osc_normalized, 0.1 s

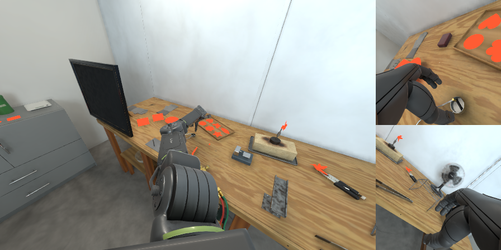R 522 -179 1021, 26 22 -94, 72 60 35, 46, tips 13 10 105, 18 68 105, 3 69 105, -11 69 102, -23 71 92. L 197 846 857, 0 0 -100, 27 -96 0, 53, tips 12 -6 105, 20 -72 106, 5 -72 105, -8 -34 56, -18 -33 51. Base. Head 83 33. Camera 63 90 1381, 10 83 -54, 99 -12 0

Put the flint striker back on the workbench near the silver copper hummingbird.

[0.000, 0.000, 0.000, 0.000, 0.000, 0.000, -0.15, 0.000, 0.000, 0.000, 0.000, 0.000, 0.000, 0.000, 0.000, 0.000, 0.000, 0.000, 0.000, 0.000, 0.000, 0.000, -0.005, 0.002, -0.061, 0.000, 0.000, 0.000, -0.33, 0.000, 0.000, 0.000, 0.000, 0.000, 0.000, 0.000, 0.000, 0.000, 0.000, 0.000, 0.000, 0.000, 0.000, 0.000, 0.000, 0.000, 0.000, 0.000, 0.000]
